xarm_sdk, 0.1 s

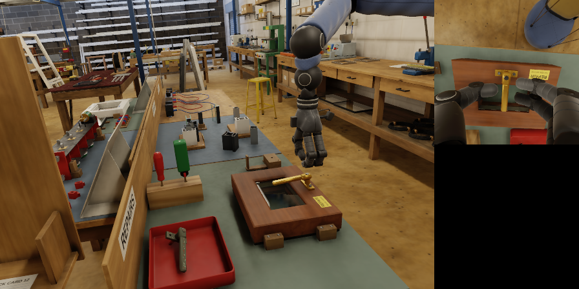R 565 -305 86, 1 1 -100, -36 93 0, 30, tips 0 -27 159, 15 26 160, -15 26 160. Base. Camera 615 600 494, 23 -91 -35, -97 -21 -9
arm.set_servo_cartesian([565.2, -304.8, 85.7, 179.8, 0.6, -158.9])
arm.set_gripper_position(169)
arm.move_thumb(0.0, -27.2, 158.8)
arm.move_index(15.2, 25.5, 159.9)
arm.move_middle(-15.2, 25.7, 160.2)
base.move(0.0, 0.0, 0.0)

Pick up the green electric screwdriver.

arm.set_servo_cartesian([564.9, -304.4, 85.8, 180.1, 0.5, -158.9])
arm.set_gripper_position(171)
arm.move_thumb(0.0, -27.7, 159.3)
arm.move_index(15.2, 25.9, 160.0)
arm.move_middle(-15.2, 26.3, 160.2)
